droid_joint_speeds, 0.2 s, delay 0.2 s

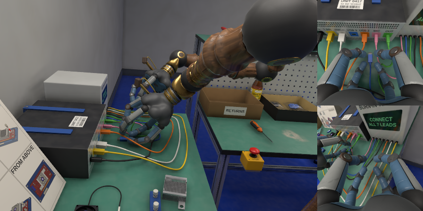R joints 98 43 -90 101 85 -57 109, 672 -433 60, 63 54 -56, -18 -59 -78, 36, tips 0 -28 179, 28 0 179, 0 27 179, -27 0 179. L joints -9 81 -117 83 -145 73 66, 720 -241 35, 71 -4 -71, 46 -74 50, 38, tips 0 29 179, 27 -2 178, 0 -28 179, -34 -1 179. Torso joints 342. Camera 745 492 454, -15 -91 -39, -99 13 8

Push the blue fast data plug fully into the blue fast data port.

[0.00, 0.00, 0.00, 0.00, 0.00, 0.00, 0.00, 0.82, 0.000, 0.000, 0.000, 0.000, 0.000, 0.000, 0.000, 0.000, 0.000, 0.000, 0.000, 0.000, 0.00, 0.00, 0.00, -0.03, 0.00, -0.02, -0.01, 0.79, 0.000, 0.000, 0.000, 0.003, 0.005, 0.001, 0.000, 0.000, 0.000, 0.013, 0.000, -0.004, 0.000]
